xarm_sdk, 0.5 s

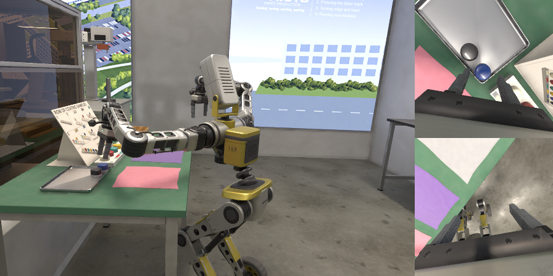R 352 -197 204, 0 0 -100, 0 -100 0, 110. L 375 470 84, 7 24 -97, 97 -26 0, 61. Base. Camera -725 1208 460, 57 -79 -22, -81 -59 5
right.set_servo_cartesian([351.8, -196.5, 204.3, 180.0, 0.0, 0.0])
right.set_gripper_position(850)
left.set_servo_cartesian([374.8, 469.8, 83.5, 179.8, -14.3, 75.3])
left.set_gripper_position(474)
base.move(0.0, 0.0, 0.0)

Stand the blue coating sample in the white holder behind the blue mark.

left.set_servo_cartesian([374.9, 469.8, 44.6, 179.8, -14.3, 75.2])
base.move(-0.3, 0.1, 0.0)
